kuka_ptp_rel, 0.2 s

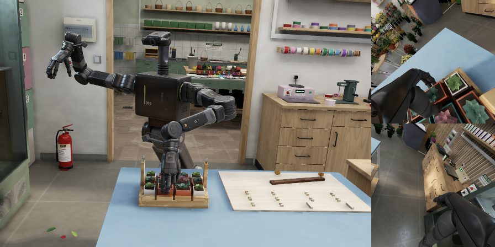R joints 123 87 -70 110 -85 104 -157, 326 -438 410, 0 0 -100, 100 0 0, 96, tips 15 -12 123, 21 106 124, 4 106 125, -13 107 122, -28 104 102. L joints 90 53 -103 80 65 -64 68, 575 378 73, -12 -8 -99, -85 -51 14, 41, tips 15 -18 124, 24 -73 125, 7 -73 124, -10 -42 57, -21 -41 52. Torso joints 325. Base. Camera 1631 989 657, -86 -44 -26, -46 88 5

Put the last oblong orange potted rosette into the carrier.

L: PTP_REL {A1 -0.22, A2 -0.23, A3 -0.51, A4 -0.24, A5 -0.12, A6 0.62, A7 0.35}
L: GRIP(25.8)
